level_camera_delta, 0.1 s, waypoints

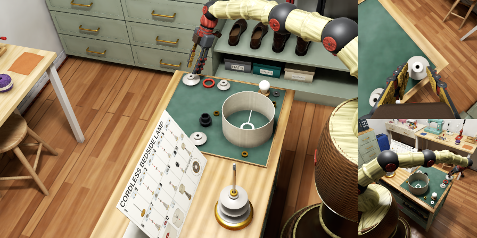R -52 1296 1470, -36 90 -24, -55 0 84, 48. Base. Camera 1383, -7 75 66, 100 9 0

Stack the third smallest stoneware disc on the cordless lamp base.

R500499498 B500500500
